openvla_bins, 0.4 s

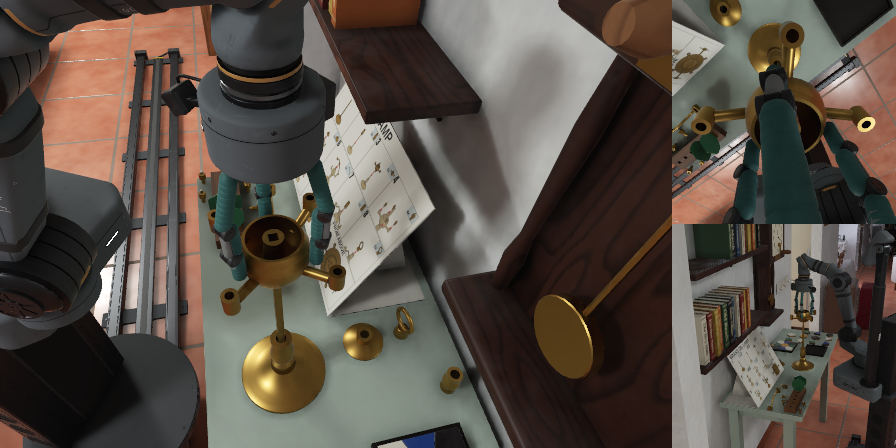R -69 23 493, -6 66 75, 29 73 -62, 81. Base. Camera 726, 5 -66 -75

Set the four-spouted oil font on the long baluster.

127 136 136 128 128 128 139 128 128 128
